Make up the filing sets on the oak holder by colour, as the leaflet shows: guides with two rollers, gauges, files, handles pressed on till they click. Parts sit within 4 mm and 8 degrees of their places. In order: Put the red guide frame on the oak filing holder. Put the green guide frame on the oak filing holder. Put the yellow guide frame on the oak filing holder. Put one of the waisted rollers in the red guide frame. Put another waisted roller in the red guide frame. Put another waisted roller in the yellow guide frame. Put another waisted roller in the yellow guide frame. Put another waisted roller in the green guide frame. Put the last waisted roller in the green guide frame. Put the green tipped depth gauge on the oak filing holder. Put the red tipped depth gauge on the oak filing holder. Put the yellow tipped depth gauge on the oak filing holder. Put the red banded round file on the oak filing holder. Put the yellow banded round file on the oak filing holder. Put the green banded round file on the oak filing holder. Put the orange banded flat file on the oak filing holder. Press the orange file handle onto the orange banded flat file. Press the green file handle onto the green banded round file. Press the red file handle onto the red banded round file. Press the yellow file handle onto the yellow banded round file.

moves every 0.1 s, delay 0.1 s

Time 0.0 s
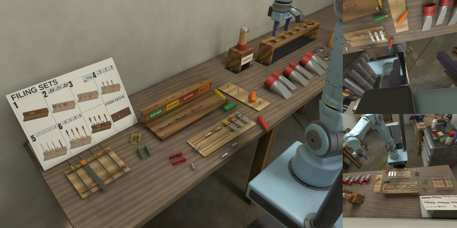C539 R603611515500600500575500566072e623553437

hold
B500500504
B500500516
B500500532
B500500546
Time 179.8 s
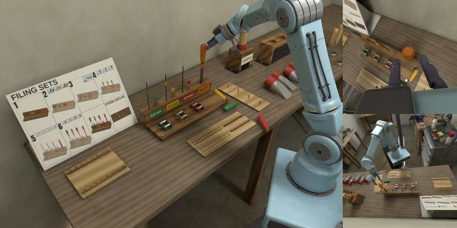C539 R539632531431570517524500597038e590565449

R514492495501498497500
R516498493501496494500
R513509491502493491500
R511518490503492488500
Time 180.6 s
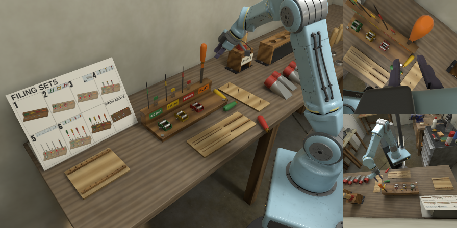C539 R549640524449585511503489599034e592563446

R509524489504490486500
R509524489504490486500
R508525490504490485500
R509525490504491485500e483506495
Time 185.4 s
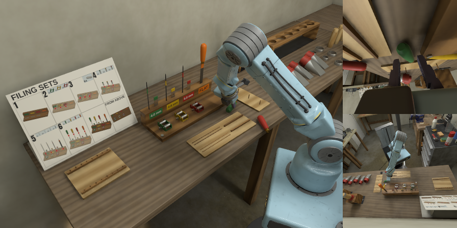C539 R571692506530590531429500570034e554584437

R501506499501486500500
R502508500500489500500
R502511503500493500500
R502512506
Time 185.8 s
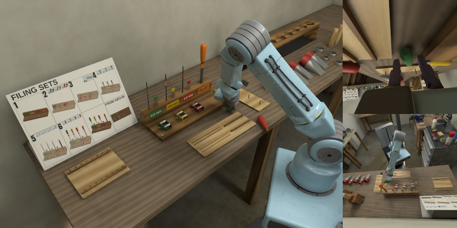C539 R571695505524590537417499556034e556583439

R500509505500500500500
R499505503
hold
hold
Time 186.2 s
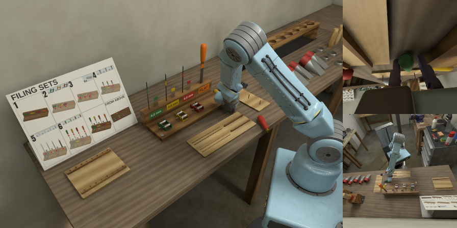C539 R571699507523590537416499554034e555585443

R500500500500500500465
hold
hold
hold
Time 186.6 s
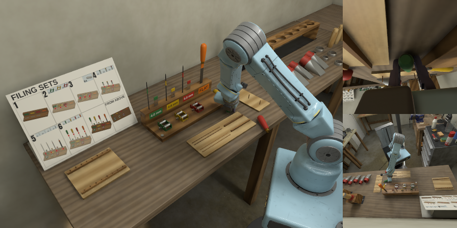C539 R571699507523590537416499554026e555585443

hold
hold
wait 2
R498488500499501501500
R494477498498501502500
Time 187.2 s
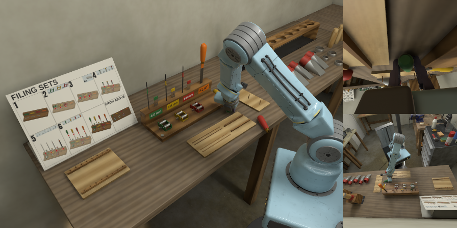C539 R571699507523590537416499554025e555585443

R485472495497503506500
R475472494495506510500e524477492
R469473492493507513500e525479496
R465475491491508514500
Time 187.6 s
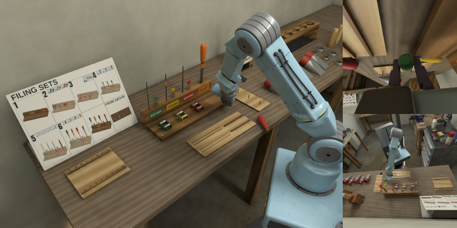C539 R565688505517593532419495558025e563576439

R463475490491509515500
R463475490491509515500
R463475490491508515500
R463475491492508515500
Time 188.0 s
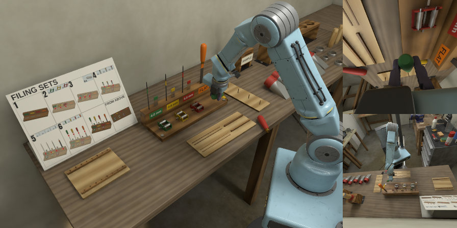C539 R549677501499598518429487569025e573569439

R463474491491509515500
R463474491491508515500
R463475491492508515500
R463474491492509515500
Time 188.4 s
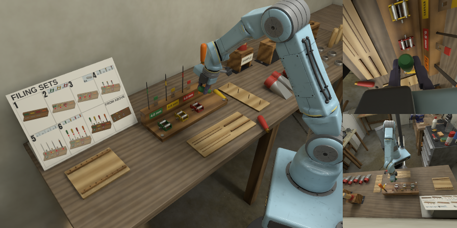C539 R533666497479598507441482579025e579566439

R464474491491509515500e504498498
R463474491491508516500
R463474491492508515500
R463472492492509515500
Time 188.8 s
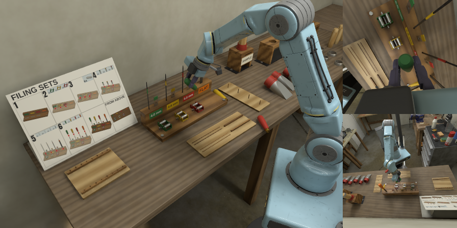C539 R517654492458591498456481588025e581565439

R463473491491508515500
R464473491491508515500
R464473492492509515500
R464473492492509515500
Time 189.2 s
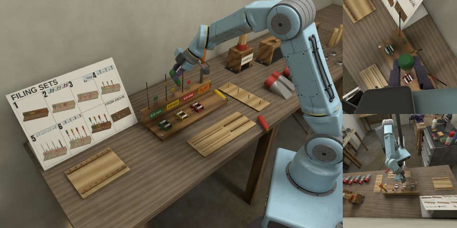C539 R501642488439579493472486595025e582565439

R464473492492508515500
R464473493492508515500
R465473492492508515500
R468478493492508514500
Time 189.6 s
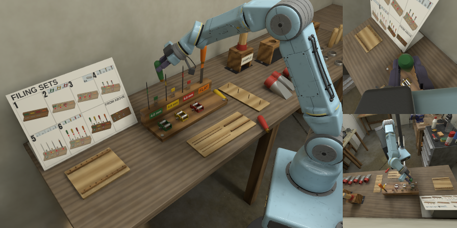C539 R485630485422562494486493599025e581565439

R479491496495506510500
R490503498498503505500
R497505500
hold
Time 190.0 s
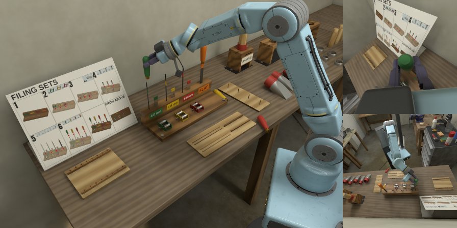C539 R476626483413550496495500600025e579567439

hold
hold
R500501499
R499503499499500500500
R498506498
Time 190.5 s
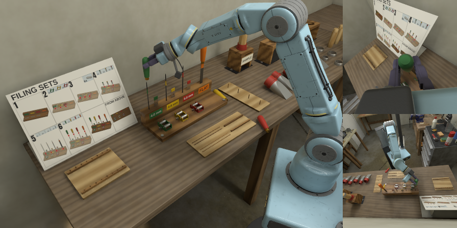C539 R476626483413550496496500600025e578567439

R498508499
R499509499e495503499
R500510500
R501511501
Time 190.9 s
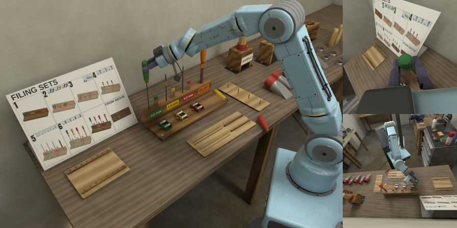C539 R475630482413550496496501600025e577568440

R502512502
R502513502
R501512500
R500509500
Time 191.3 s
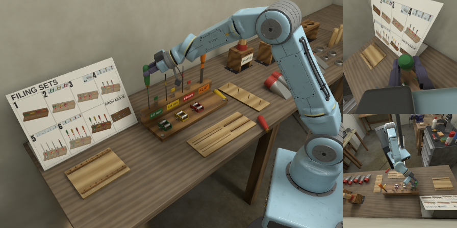C539 R476635483413550496496501600025e575569441

R500506500
R500505500
R500506500
hold
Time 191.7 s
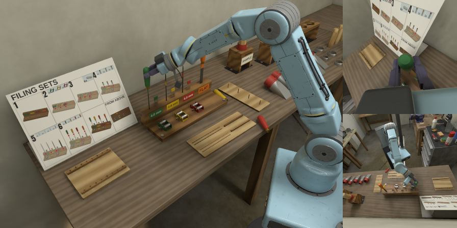C539 R476637483413549496496500600025e575570442

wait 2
R499503500
R499501500
R499498500
R500496500
